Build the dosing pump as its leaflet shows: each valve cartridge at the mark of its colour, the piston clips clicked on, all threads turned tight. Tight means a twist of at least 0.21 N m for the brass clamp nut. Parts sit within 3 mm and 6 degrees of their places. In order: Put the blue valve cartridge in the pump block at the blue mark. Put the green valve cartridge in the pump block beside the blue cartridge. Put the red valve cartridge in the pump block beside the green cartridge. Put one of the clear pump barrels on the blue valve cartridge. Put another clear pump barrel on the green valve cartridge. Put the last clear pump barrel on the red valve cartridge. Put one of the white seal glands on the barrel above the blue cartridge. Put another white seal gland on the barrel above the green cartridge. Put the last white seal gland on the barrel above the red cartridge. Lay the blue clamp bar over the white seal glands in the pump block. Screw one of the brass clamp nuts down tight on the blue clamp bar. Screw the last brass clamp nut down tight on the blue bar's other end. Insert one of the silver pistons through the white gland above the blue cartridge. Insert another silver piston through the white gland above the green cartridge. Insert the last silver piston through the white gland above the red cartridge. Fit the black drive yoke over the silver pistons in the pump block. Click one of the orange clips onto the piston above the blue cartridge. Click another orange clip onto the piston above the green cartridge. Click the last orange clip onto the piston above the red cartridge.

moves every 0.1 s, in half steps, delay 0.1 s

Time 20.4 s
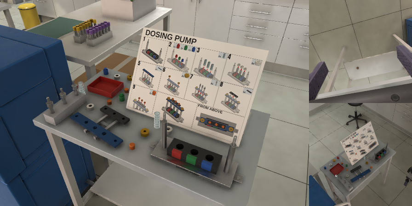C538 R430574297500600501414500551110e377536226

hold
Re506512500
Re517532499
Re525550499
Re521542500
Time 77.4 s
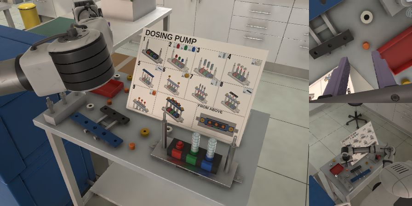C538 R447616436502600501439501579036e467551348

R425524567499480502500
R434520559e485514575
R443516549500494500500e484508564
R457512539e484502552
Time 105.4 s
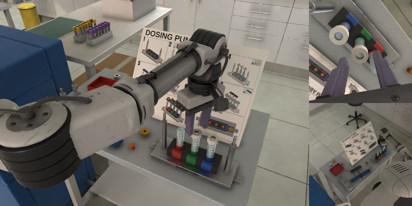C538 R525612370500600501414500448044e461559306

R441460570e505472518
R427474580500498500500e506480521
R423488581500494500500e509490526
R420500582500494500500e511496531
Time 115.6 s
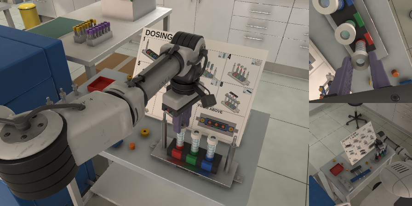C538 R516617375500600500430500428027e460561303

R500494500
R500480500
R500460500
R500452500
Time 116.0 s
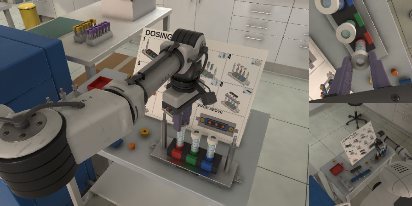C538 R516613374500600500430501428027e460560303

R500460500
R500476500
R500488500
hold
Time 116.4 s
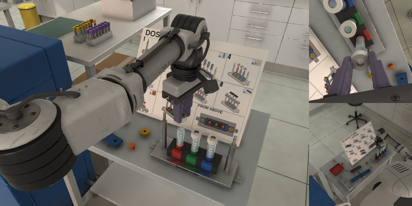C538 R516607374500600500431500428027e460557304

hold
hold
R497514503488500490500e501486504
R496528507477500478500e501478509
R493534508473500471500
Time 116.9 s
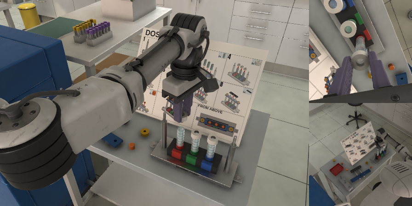C538 R515609375505600495430500428027e460555305

R496534505473500471500
R497528501473500471500
R499522502475498473500
R499514502484498485500
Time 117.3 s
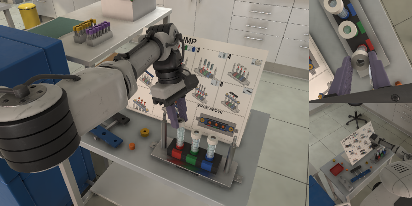C538 R515615376525594477430501428027e461552309

R500508500494500494500
R503504497
R504502493
R506500494
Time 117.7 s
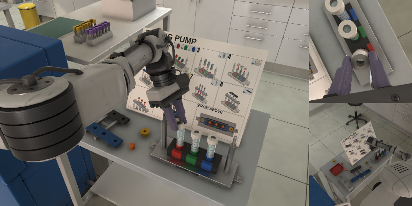C538 R515617376530591472431500428027e462552310

R506500495501500503500
R505502497511500512500e497504489
R503502499521500521500
R501502498527500527500
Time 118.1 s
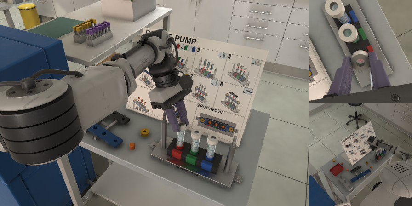C538 R516617375527593474431500428027e461553309

R498504499527500529500
R497506501527500529500
R497508501525500527500
R498506499518500516500
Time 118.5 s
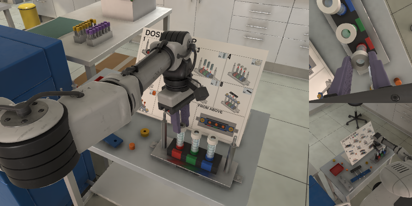C538 R516617375508599493431500428027e460559305

hold
R499500502
hold
hold
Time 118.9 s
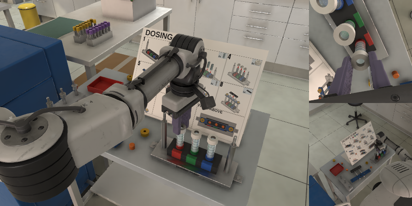C538 R516618375501600501431501428027e460562303

hold
hold
R500502500499500502511
hold
R500504500
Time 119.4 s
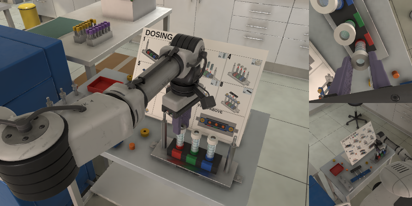C538 R516618375500600500431500428027e460562303

hold
hold
hold
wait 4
R500484500e500484500
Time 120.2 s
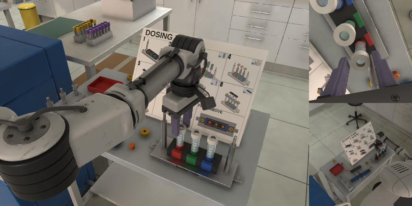C538 R516619375500600500431500428038e460562304

R496470499500500500513
R483460486
R462462474
R438476464
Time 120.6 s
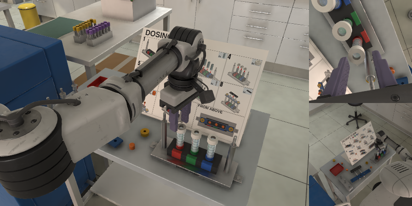C538 R512612372500600500431500428041e458558300

R415492463500498500500e458492433
R398510477500496500500e459498437
R394522497500496500500e467504452
R397532521e482510476
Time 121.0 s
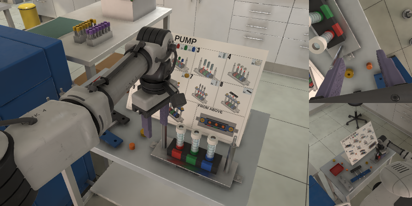C538 R493613367501600500432501426051e450558288

R402536539499496502500e499514496
R409536558e516514517
R416534568502496501500e527514534
R423534575502496501500e533514548
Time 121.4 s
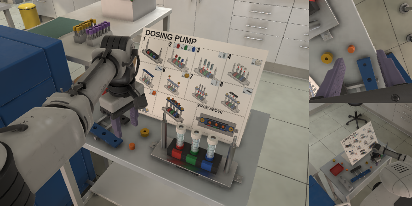C538 R476619376501600500434500425051e450560288

R428532578500496500500e541516559
R428530578499496502500e541516569
R429528574e539514571
R434522563502498501500e531512564
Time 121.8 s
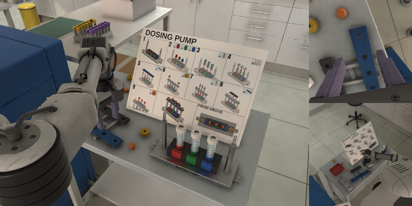C538 R461626392500600499436500423051e458563300

R440518551e525510556
R452514533500498500500
R462510520500498500500
R479504508
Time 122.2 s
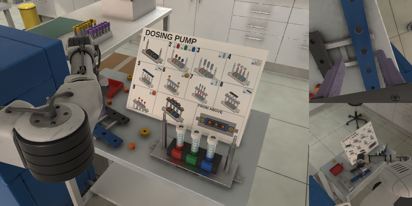C538 R449629401501600499437500423051e464565313

hold
R500500500
hold
R500504500
R501518498
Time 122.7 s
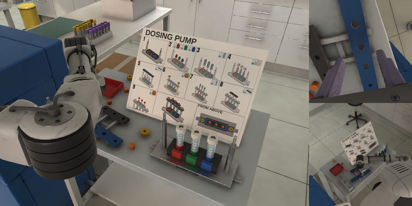C538 R448630401500600500437500423051e464565313

R501534496
R503544499502500501500
R501546498
R500540500
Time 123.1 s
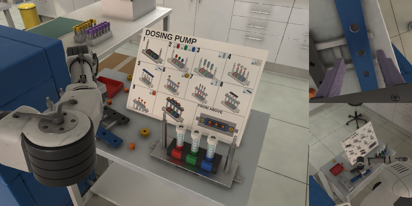C538 R448638401500600500437500423051e463570312

R500532500500500500477
R500520500
R500510500
R500504500
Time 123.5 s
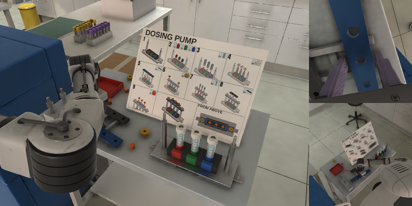C538 R448643401500600500437500423037e463573312

hold
hold
R500488500
R503472499e500480500
R516452495e497466491
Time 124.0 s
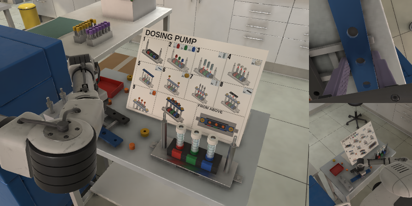C538 R448641401500600500437500423036e463572312

R533440487500498500500
R556434475499496502500
R571434465497494501500
R580434458498494499500
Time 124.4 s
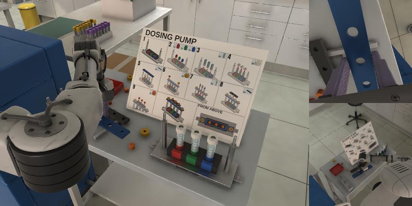C538 R456629397499600500438500421036e462566308

R579434453501494498500
R580434449500494500500e477466459
R583436448500494500500e478464468
R588440454498494499500
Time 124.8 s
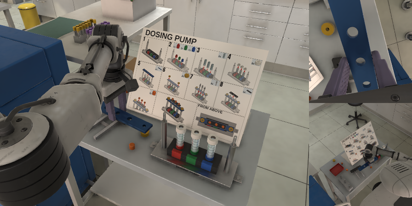C538 R475614387499600500443500418036e456557298

R590446459498494499500
R597452465500494500500
R604460469500494500500e506484514
R609470479e516484530
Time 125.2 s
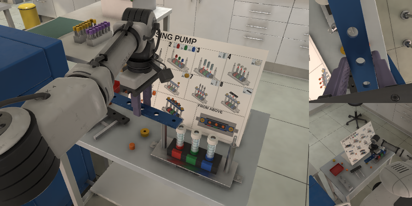C538 R492604380499600500446500416036e456555297

R613478487499494497500e521488542
R612488495499494497500e526498552
R609494500499494497500e526500558
R597500503e527502563
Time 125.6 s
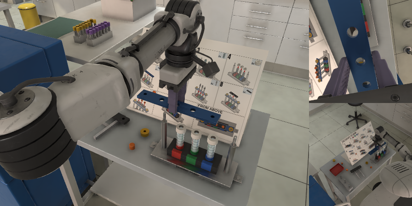C538 R517600377499600500450500413036e461553308

R582506504500496500500e524504560
R557516505
R534520504
R516516503499500497500
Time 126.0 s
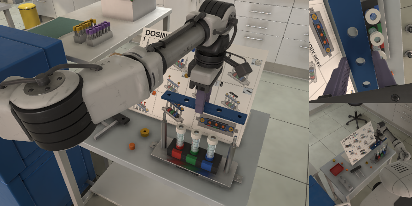C538 R530602378499600500451500413036e464554316

hold
hold
hold
hold
R493502489
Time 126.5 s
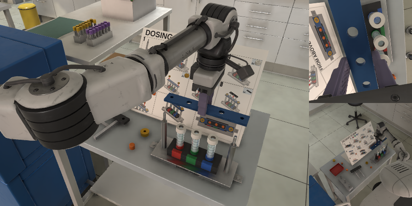C538 R531603378500600500451500413036e465555318

R486504479
R482506469
R482506469
R484506472
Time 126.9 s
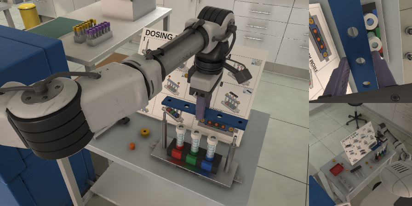C538 R529604375500600500451500413036e463556313

R486508479
R490508484e491498481
R494510492
R499506496
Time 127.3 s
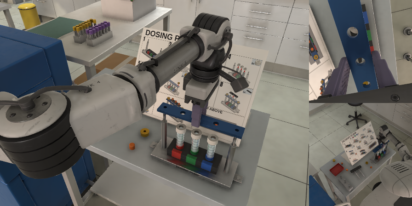C538 R526606370500600500451500413036e461557307

R500506500
R500506500
R500508500
R500508500
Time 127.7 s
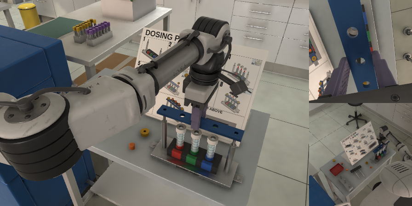C538 R526608369500600500451500413036e461557307

R500508500
hold
R500502500
hold
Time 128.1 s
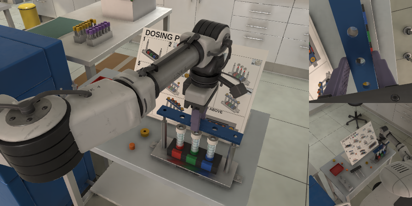C538 R526609369499600500451500413036e461558307

hold
R498508499506500495500
R499516497511500493500
R497520497513498491500
R499516497513500493500
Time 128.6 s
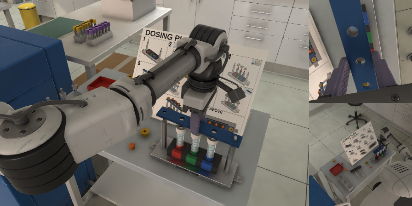C538 R526611369503600506452507413036e459561302

R498514499508500496500
R498514499
R498512499494498505500
R499508502487498509500
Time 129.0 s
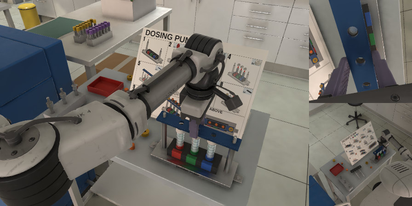C538 R526614369505599509451510413036e458563300

R501506503484500510500
R501508504489500507500
Re505492512
hold
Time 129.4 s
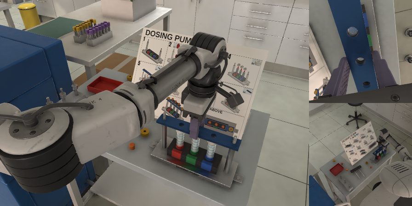C538 R526615369500600500451500413036e461561306

hold
hold
R499502502500500500510
R499500502500500500509
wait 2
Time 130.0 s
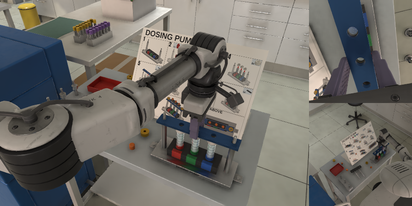C538 R526615369500600500451500413037e461561306

hold
hold
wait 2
R502486501
R497470501
